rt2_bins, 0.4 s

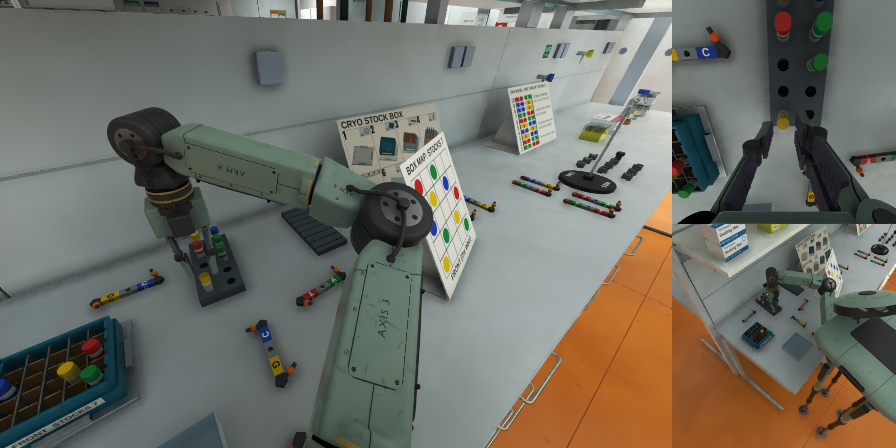R 687 78 92, 0 0 -100, 15 -99 0, 28. Base. Camera 238 -32 453, 76 -29 -57, -36 -93 0

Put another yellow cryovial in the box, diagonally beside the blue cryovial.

0 128 128 123 128 128 128 196 128 128 128
